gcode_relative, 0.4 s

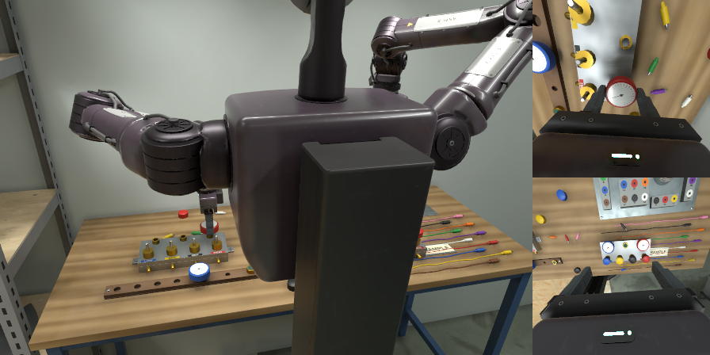R 405 -314 344, 0 0 -100, 0 -100 0, 110. L 474 168 76, 0 -1 -100, 100 0 0, 55. Base. Camera -478 201 673, 89 -19 -42, -21 -98 1

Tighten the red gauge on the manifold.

T1 G91 G1 X0.0 Y-0.4 Z-0.1
T2 G91 G1 X-0.5 Y-0.3 Z-0.3 A0.2 B-0.1 C-50.1 S51.6
